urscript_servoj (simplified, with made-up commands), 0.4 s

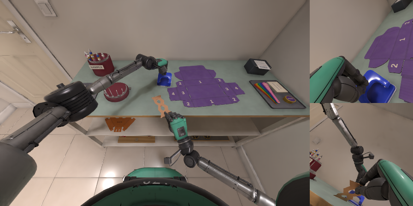R joints -4 41 -49 110 60 46 -42, 404 -58 845, 87 37 -34, 32 13 94, 0, tips 15 41 126, 16 53 126, 7 44 64, -10 41 57, -21 40 52. L joints 73 8 -70 50 63 -32 0, 701 -61 882, 23 -20 -95, -75 59 -31, 0, tips 12 -42 122, 23 -48 125, 4 -51 126, -12 -51 122, -27 -53 109. Torso joints 257. Base. Head 0 46. Camera 127 -1 1303, 61 0 -79, 0 -100 0
right: servoj([-0.0639, 0.7121, -0.8586, 1.9243, 1.0488, 0.8017, -0.7329])
right: rq_move(255)
right: set_thumb([0.015, 0.041, 0.126])
right: set_index([0.016, 0.053, 0.126])
right: set_middle([0.007, 0.044, 0.064])
right: set_ring([-0.010, 0.041, 0.057])
right: set_little([-0.021, 0.040, 0.052])
left: servoj([1.2707, 0.1405, -1.2233, 0.8679, 1.0993, -0.5562, -0.0037])
left: rq_move(255)
left: set_thumb([0.012, -0.042, 0.122])
left: set_index([0.023, -0.048, 0.125])
left: set_middle([0.004, -0.051, 0.126])
left: set_ring([-0.012, -0.051, 0.122])
left: set_little([-0.027, -0.053, 0.109])
set_torso([0.257])
set_base([0.000, 0.000, 0.0000])
set_head([0.0008, 0.8024])

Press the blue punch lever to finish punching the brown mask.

right: servoj([-0.1332, 0.3611, -0.7387, 1.9769, 1.2622, 0.8027, -1.2605])
right: set_thumb([0.017, 0.065, 0.117])
right: set_index([0.020, 0.031, 0.117])
right: set_middle([0.007, 0.045, 0.063])
right: set_ring([-0.010, 0.043, 0.056])
right: set_little([-0.021, 0.042, 0.051])
left: servoj([1.2703, 0.1409, -1.2238, 0.8691, 1.0978, -0.5562, -0.0019])
left: set_thumb([0.013, -0.044, 0.122])
left: set_index([0.024, -0.051, 0.126])
left: set_middle([0.003, -0.050, 0.125])
set_head([0.0013, 0.8008])
